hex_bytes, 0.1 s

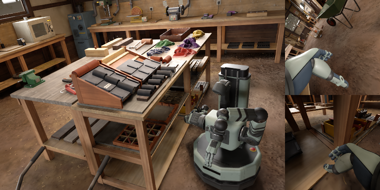R 342 1321 2008, -73 68 -11, -1 16 99, 24, tips 13 21 105, 18 57 105, 4 58 105, -10 58 102. L 264 923 947, 0 100 0, 66 0 75, 81, tips 13 10 103, 18 -89 104, 3 -89 105, -11 -90 102. Base. Camera 1516, -6 44 89, 99 14 0

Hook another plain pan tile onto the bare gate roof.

83283183C8287FA802B44800800800800800800800800800800800800800800800800800800000800800800800800800800800800800800800800800800
